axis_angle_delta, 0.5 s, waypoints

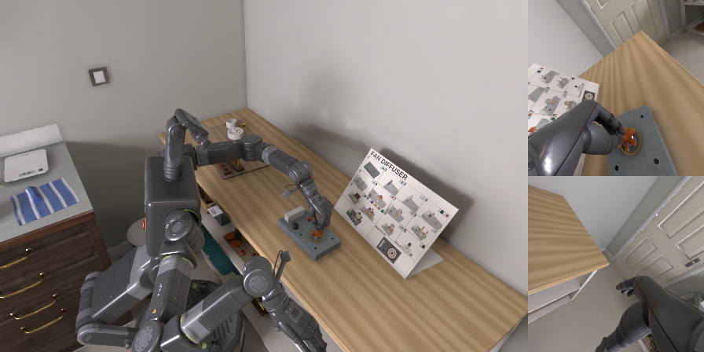R 300 -604 183, 0 0 -100, 70 -72 0, 96, tips 15 -12 123, 21 106 124, 4 106 125, -13 107 122, -28 104 102. L 546 -162 86, 0 0 -100, -54 84 0, 0, tips 15 -44 124, 24 -51 125, 6 -50 124, -10 -40 63, -21 -40 57. Base. Camera 90 -1040 1033, 22 78 -59, 96 -28 -1

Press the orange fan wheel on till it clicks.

right position: -0.1 0.0 0.0; thumb: 0.0 0.0 0.0
left position: -0.1 0.0 -1.8; rotation: 0.56 0.82 0.13 0.3; thumb: 0.1 -1.0 -0.3; index: -0.1 0.5 -0.2; middle: 0.0 0.3 -0.1; ring: 0.0 -0.1 -0.3; little: 0.0 -0.1 -0.3
base: 0.0 0.0 0.0
